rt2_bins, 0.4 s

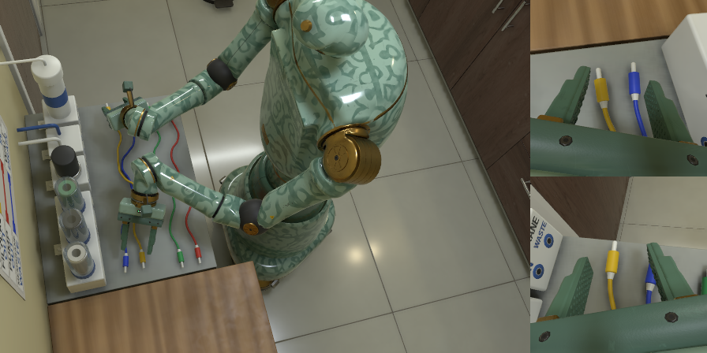R 529 -211 61, 26 -72 -65, -94 -33 -1, 56. L 546 217 61, 29 69 -67, 92 -39 0, 56. Base. Camera 565 698 1511, -25 -37 -89, -95 27 15

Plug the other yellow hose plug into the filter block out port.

0 138 128 128 129 127 143 126 118 124 129 128 128 122 126 128 128 128
